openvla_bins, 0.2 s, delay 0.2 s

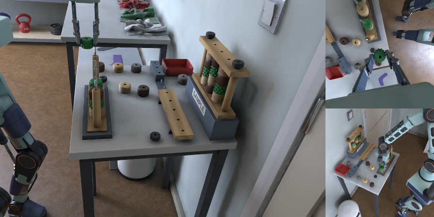R -258 -243 928, -10 82 57, -97 3 -23, 41. Camera 541, 11 -82 -57

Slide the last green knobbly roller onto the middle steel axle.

147 141 100 128 128 128 56
